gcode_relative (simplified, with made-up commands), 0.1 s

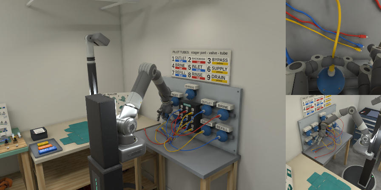R 623 238 126, 18 9 -98, 0 100 9, 0, tips 0 -12 157, 30 95 176, 0 6 159, -30 95 176. Base. Camera -611 -1155 810, 56 80 -23, 81 -58 -4

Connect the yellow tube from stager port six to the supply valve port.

G91 G1 X3.1 Y-0.1 Z-0.3
M100 (base) -0.4 0.0 0.0
